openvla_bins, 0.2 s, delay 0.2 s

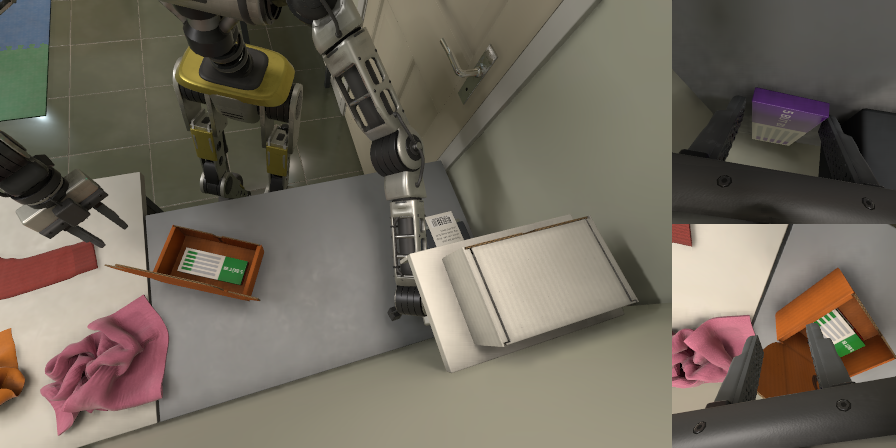R -447 16 591, 17 54 83, 64 -70 33, 41. L 272 184 758, 57 17 80, -17 -93 32, 68. Base. Camera 757, 11 -34 -93

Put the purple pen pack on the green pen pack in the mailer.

128 128 128 128 128 128 94 128 128 128 128 128 128 126 128 128 128
